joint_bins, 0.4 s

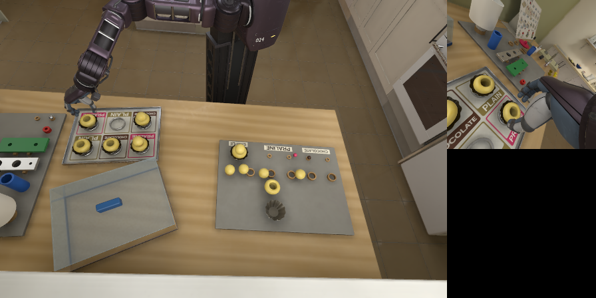R joints 76 119 -91 81 -119 67 -102, 120 -728 116, 0 0 -100, -26 -97 0, 43, tips 13 11 105, 19 68 106, 6 66 106, -9 34 55, -18 33 50. Torso joints 643. Base. Camera 754 -566 770, -40 28 -87, 46 89 7

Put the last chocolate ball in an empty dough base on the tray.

114 116 145 172 119 135 142 91 128 131 128 128 125 128 128 126 128 128 128 128 128 128 128 128 128 128 128
